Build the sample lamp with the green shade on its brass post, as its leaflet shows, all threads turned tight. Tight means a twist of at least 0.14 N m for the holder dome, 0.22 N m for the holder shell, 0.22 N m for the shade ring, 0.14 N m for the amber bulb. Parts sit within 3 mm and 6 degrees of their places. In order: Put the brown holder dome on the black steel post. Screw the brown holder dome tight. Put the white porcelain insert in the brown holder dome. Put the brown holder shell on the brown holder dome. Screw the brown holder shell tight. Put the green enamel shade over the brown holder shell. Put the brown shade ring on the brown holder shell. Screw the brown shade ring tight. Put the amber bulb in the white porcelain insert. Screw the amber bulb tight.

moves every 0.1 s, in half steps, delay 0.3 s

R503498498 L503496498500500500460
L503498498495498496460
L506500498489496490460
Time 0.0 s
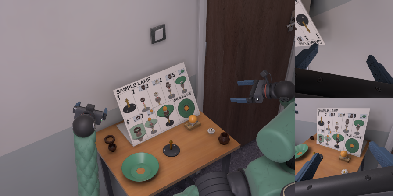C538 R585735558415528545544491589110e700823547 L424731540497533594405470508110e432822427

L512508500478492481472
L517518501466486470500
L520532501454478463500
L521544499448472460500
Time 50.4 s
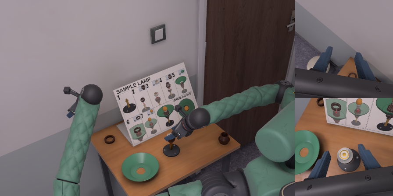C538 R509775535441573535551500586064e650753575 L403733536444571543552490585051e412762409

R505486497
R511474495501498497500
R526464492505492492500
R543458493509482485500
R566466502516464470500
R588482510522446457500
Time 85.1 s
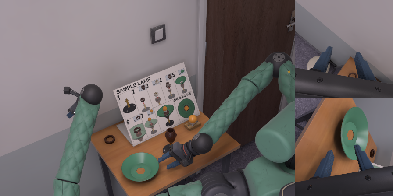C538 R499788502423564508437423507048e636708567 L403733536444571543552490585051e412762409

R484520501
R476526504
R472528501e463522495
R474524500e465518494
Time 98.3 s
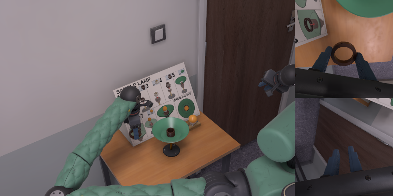C538 R618733562474571566420446527020e756676513 L472764529499600500524500403054e410738423

L611502516500482500500e529408581
L584508512502488499500
L555508507501492497500
L528504503
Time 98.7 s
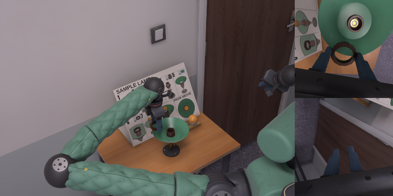C538 R618733562474571566420446527020e756676512 L497759533499600500537500407054e414715439

hold
hold
hold
L503504498
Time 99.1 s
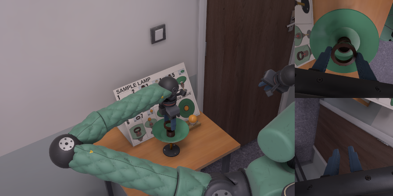C538 R618733562474571566420446527020e756676513 L510761535500600500544500410054e418705448

L503512498
L503520498
L502524499
L502522499501498502500
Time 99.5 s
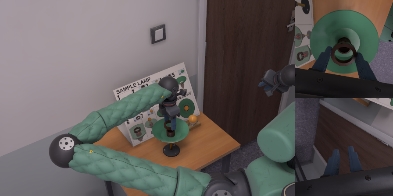C538 R618733562474571566420446527020e756676512 L510761535500600500543500410054e418705448

L502518499
L503510498
hold
L501500497
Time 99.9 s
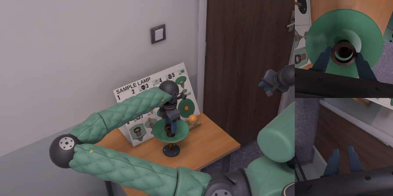C538 R618733562474571566420446527020e756676512 L510766535500600500544500410054e418706449

hold
L502498499
hold
L502498499
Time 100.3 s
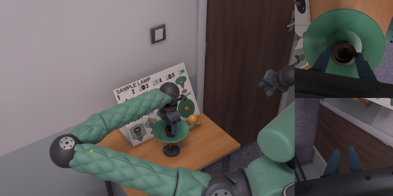C538 R618733562474571566420446527020e756676512 L510768535500600500544500410054e418707449

L502504499
L502512499e500506512
L502516499e503508515
L502516499500508500500e500506512
L502510499500546500500e500506512
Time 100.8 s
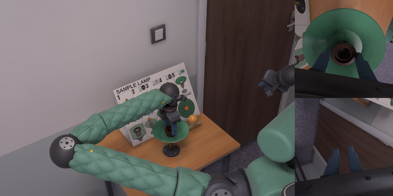C538 R618733562474571566420446527020e756676512 L510769535500600500544500410054e418707449

L501502497500588500500e498510508
L501500497501610502500
L500500500501614502500e499510510
L500500500500614500500
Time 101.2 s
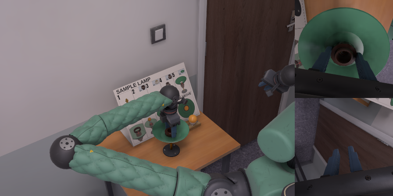C538 R618733562474571566420446527020e756676513 L510772535500600500532500405054e417709450

L500500500502614499500
L500500500503614501500e500508507
L500500500501616502500
L500500500500614500500e497516509
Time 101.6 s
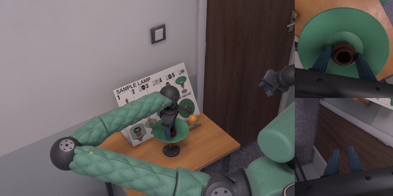C538 R618733562474571566420446527020e756676513 L510772534500600500453500412054e417711450

L500500500502614499500
L500500500502614499500
L500500500503614501500e499508506
L502498499503612501500
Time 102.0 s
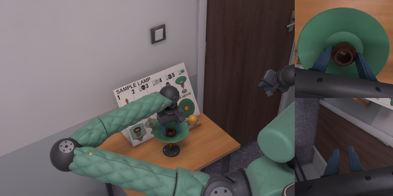C538 R618733562474571566420446527020e756676513 L510772534500600500403500475054e416713451

L500498500500612500500e498510508
L502498499500616500500
L502498499500614500500
L502498499500614500500e499508510
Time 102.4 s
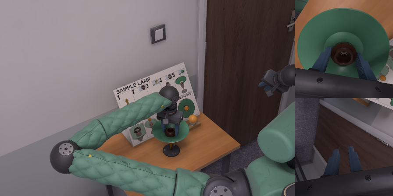C538 R618733562474571566420446527020e756676513 L510772534500600500416500554054e416716451

L502498499500610500500
L502498499500612500500
L502498499500614500500e499506510
L502498499500614500500
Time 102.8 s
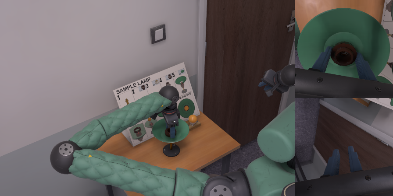C538 R618733562474571566420446527020e756676512 L510772534500600500485500599054e416717451

L502498499500614500500
L502498499500612500500e501502509
L502498499500612500500
L502498499500612500500e500510512
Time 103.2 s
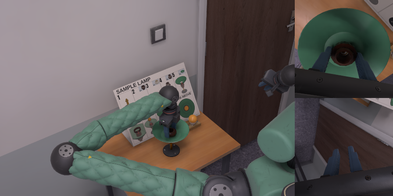C538 R618733562474571566420446527020e756676512 L510772535500600500563500578054e415719452

L502498499500612500500
L502498499500612500500
L502498499500606500500e501502509
L502498499500564500500
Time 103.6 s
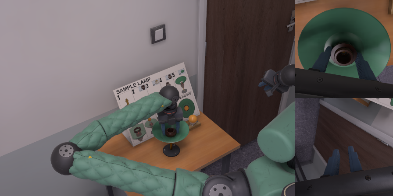C538 R618733562474571566420446527020e756676512 L510773535500600499600500506054e415720452

L502498499500524500500
hold
hold
L502498499500498500510
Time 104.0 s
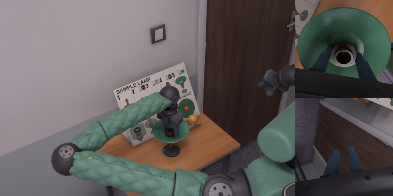C538 R618733562474571566420446527020e756676512 L510773535499600500581500441054e415721453

hold
hold
L502498499500500500500
L502496499500492500500
L503494498500454500500
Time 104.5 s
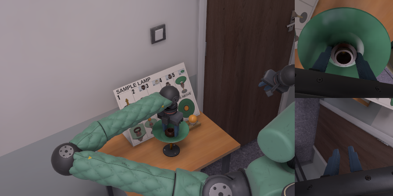C538 R618733562474571566420446527020e756676513 L510773535500600499580500440056e415721453

L503496498500410500500e502496506
L501496497501390502500
L501498497501386502500e503494505
L502496499500386500500
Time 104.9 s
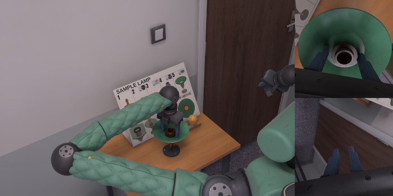C538 R618733562474571566420446527020e756676512 L510773535500600499587500452064e415720453

L502496499500386500500e501498504
L502496499500388500500
L502498496500388500500
L502496496501388502500e503490505
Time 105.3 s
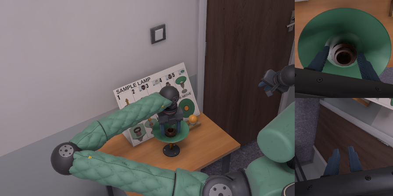C538 R618733562474571566420446527020e756676512 L510773535500600499595500531064e415719452

L503496498501388502500
L503498498500386500500e501496504
L502498499500388500500
L502498499500388500500
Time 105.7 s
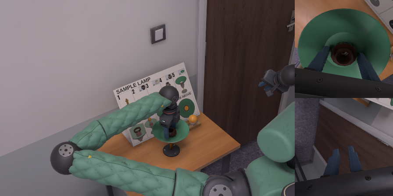C538 R618733562474571566420446527020e756676512 L510772535500600500542500591064e415718452

L502496499500388500500e503490505
L503496498500386500500
L502496499500388500500e503492505
L502496499501388502500
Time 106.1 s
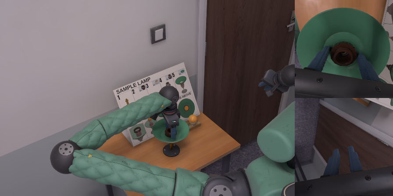C538 R618733562474571566420446527020e756676512 L510773535500600500460500592064e416716451

L501498497500384500500e505490504
L503496498500386500500e504490507
L503496498500384500500
L502496499500386500500e504490507
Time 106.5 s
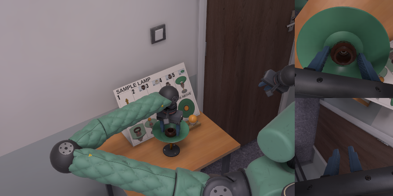C538 R618733562474571566420446527020e756676512 L510773535500600500405500531064e416715451

L501498497500388500500
L501498497498388501500e505490508
L503496498498384501500
L502496499500388500500e508486509
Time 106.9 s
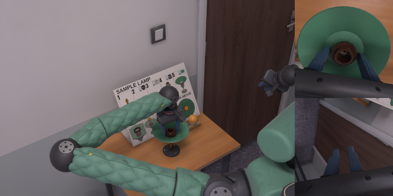C538 R618733562474571566420446527020e756676512 L510772535501600500414501449064e416713450

L502496499501388502500
L502498499501386502500e505486508
L503498498500414500500
L502496499500460500500
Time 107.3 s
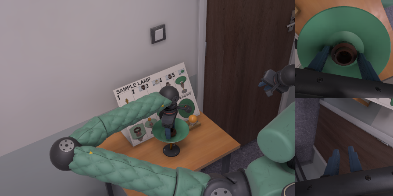C538 R618733562474571566420446527020e756676512 L510773535500600500479500402064e417711450

hold
hold
L502498496500500500460
L502498496500500500460
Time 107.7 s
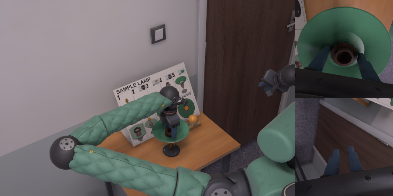C538 R618733562474571566420446527020e756676512 L510773535500600500538500408064e417709450

L502496499500500500460
L502496499500500500460
L502496499500502500490
L502496499500530500490
L502496499500574500490e499508510
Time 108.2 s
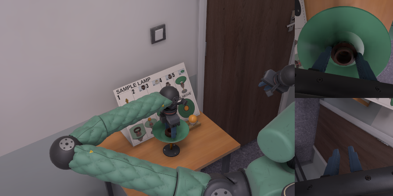C538 R618733562474571566420446527020e756676512 L510773534500600500538500408054e417709450

L502496499500602500500
L502496499500610500500e499510510
L502496499500610500500
L502496499500610500500e499510510
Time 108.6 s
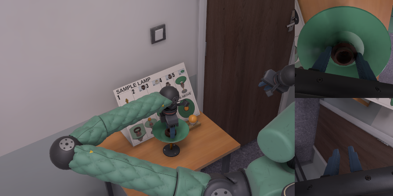C538 R618733562474571566420446527020e756676512 L510773534500600500514500401054e417710450

L502496499500612500500
L502496499500612500500
L502498499500612500500e500506512
L502498499500614500500
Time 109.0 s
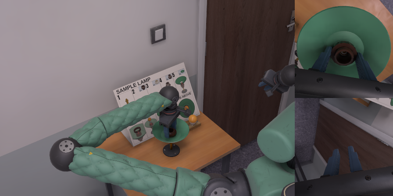C538 R618733562474571566420446527020e756676512 L510773535500600500437500422054e417712450

L501498497500612500500e498510508
L501498497500612500500
L501498497500614500500e498510508
L501498497500614500500
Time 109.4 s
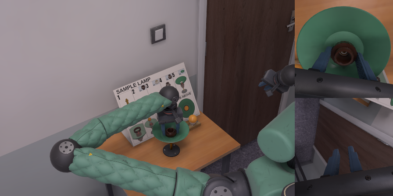C538 R618733562474571566420446527020e756676512 L510773535500600500400500495054e416714451

L501498497500614500500
L501498497500614500500e501506509
L501498497500612500500
L501498497500612500500e498510508
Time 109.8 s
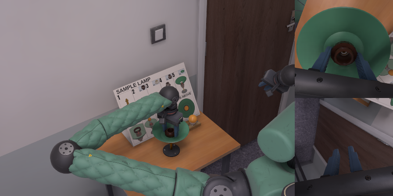C538 R618733562474571566420446527020e756676512 L510773535500600500428500569054e416716451

L499498498500612500500
L499498498500610500500
L499498498500612500500e501506509
L500498500500612500500
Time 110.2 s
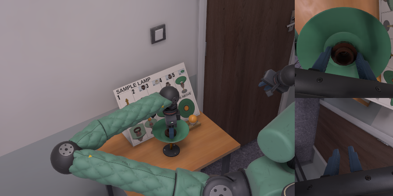C538 R618733562474571566420446527020e756676512 L510773534500600500504500600054e415718451

L500498500500614500500e499508510
L500498500501614502500
L500498500501612502500
L500498500500612500500e501504509
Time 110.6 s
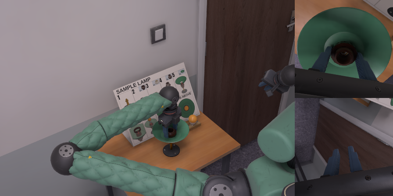C538 R618733562474571566420446527020e756676512 L510773534500600499576500566054e415719452

L500498500500612500500
L500498500502612499500e499510506
L502498499502582499500
L502498499500538500500
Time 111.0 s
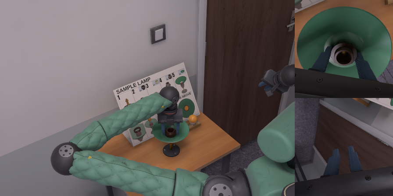C538 R618733562474571566420446527020e756676513 L510773534500600499599500488054e415720452

L502498499500510500500
hold
hold
L502498499500498500510
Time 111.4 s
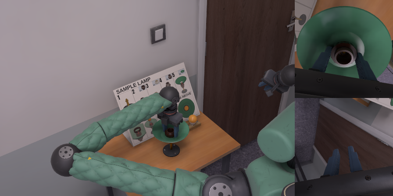C538 R618733562474571566420446527020e756676513 L510773534500600500576500435054e415721452

L502498499500498500509
hold
hold
L502496499
L503496498500472500500
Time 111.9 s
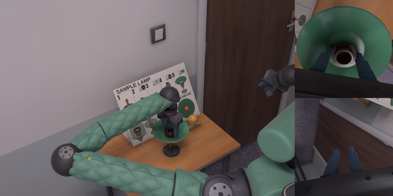C538 R618733562474571566420446527020e756676513 L510773534500600500576500435059e415721452

L503496498500428500500e503496508
L503496498501402502500
L502496499500392500500e503492505
L502496499500392500500
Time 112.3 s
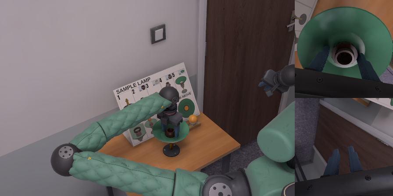C538 R618733562474571566420446527020e756676512 L510773535500600500581500441063e415721452

L501496497500392500500e503494505
L501496497500390500500
L502498499500390500500e502498506
L503496498500390500500
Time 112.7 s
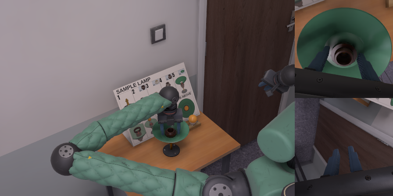C538 R618733562474571566420446527020e756676512 L510773535500600500599500513063e415719452

L503496498500390500500
L502496499501392502500e503494508
L502498499500390500500
L503498498500392500500
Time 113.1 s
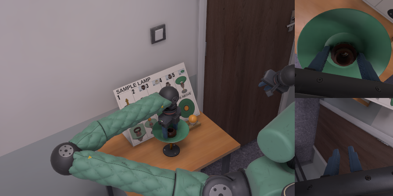C538 R618733562474571566420446527020e756676512 L510773535500600500558500581063e415719452

L502496499500390500500e503490505
L502496499500390500500
L501498497500392500500e503494505
L502496496500392500500
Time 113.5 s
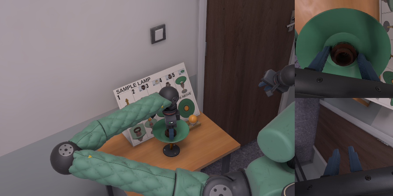C538 R618733562474571566420446527020e756676512 L510773535500600500482500598063e416717451

L503498498500388500500e504490507
L502496499498392501500
L502496499498392501500e503492508
L502496499501390502500
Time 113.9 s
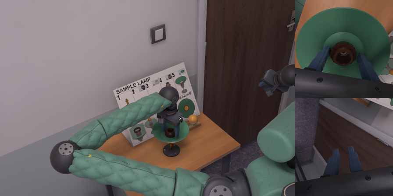C538 R618733562474571566420446527020e756676512 L510773535501600500417501555063e416716451

L503498498501390502500e501492504
L503496498500390500500
L503498498500390500500
L502496499500392500500e503490505
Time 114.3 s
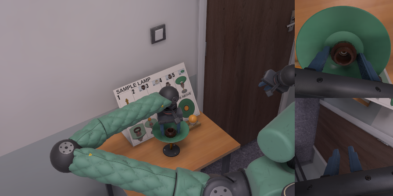C538 R618733562474571566420446527020e756676512 L510773535500600500402500478063e416714451

L502496499500392500500
L501498497498390501500e503492508
L501496497498390501500
L502496499500398500500
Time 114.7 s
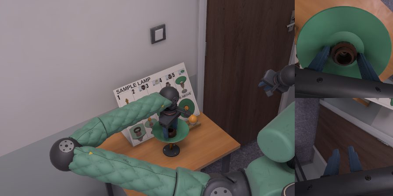C538 R618733562474571566420446527020e756676512 L510773535500600500448500415063e417712450

L503496498501436502500
L503498498500478500500
L502496499500496500500
hold
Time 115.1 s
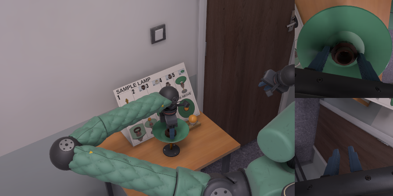C538 R618733562474571566420446527020e756676512 L510773535500600500525500403063e417710450

hold
L503498498500500500460
L503498498500500500460
L502498499500500500460
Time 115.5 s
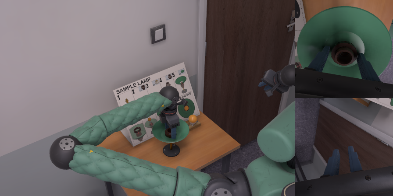C538 R618733562474571566420446527020e756676512 L510773535500600500535500406063e417709450

L502496499500500500460
L502496499501508502490
L502496499501548502490e498508508
L502496499500590500490
L502498499500608500500
